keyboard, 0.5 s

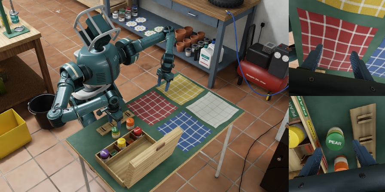R -174 1228 1177, 0 100 1, -68 -1 73, 66. L 117 1211 1496, -15 98 -15, 66 -1 -75, 60. Base. Camera 1333, 0 65 76, 100 0 0

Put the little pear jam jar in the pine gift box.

R> f6 w1 L> d3 w3 q1
